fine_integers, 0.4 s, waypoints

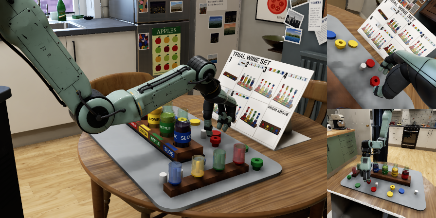R 552 -441 79, 0 0 -100, 86 -51 0, 51, tips 19 21 148, 31 91 150, 8 91 150, -13 49 79. Base. Camera -602 -532 576, 91 22 -35, 23 -97 0
55246,-44091,7883,-27225,-15581,-22,5082,1930,2116,14818,3080,9095,14960,779,9120,14952,-1340,4856,7939,0,0,0

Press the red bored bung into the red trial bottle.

55241,-43905,6615,-27262,-15598,-41,4965,1940,2147,14800,3080,9095,15060,879,9120,14952,-1339,4799,7873,37,1,0
